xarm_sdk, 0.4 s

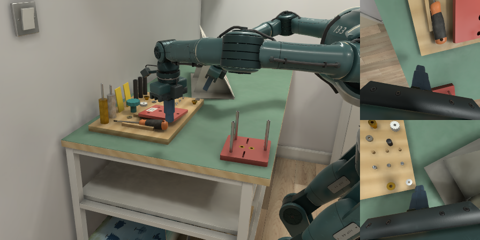R 571 -254 874, 43 -20 -88, 2 -97 23, 0. L 566 179 901, -1 -4 -100, -44 -90 4, 0. Base. Camera 203 1104 1310, 31 -87 -39, -94 -34 1
right.set_servo_cartesian([570.8, -254.3, 873.8, 165.2, -24.2, 7.1])
right.set_gripper_position(0)
left.set_servo_cartesian([566.1, 179.2, 901.0, 177.4, -0.5, -26.3])
left.set_gripper_position(0)
base.move(0.0, 0.0, 0.0)

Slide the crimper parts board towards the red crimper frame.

right.set_servo_cartesian([570.9, -254.3, 874.3, 165.2, -24.3, 7.1])
left.set_servo_cartesian([599.9, 188.0, 878.5, 175.7, 0.1, -0.6])
left.set_gripper_position(3)
base.move(-0.1, 0.2, 0.0)
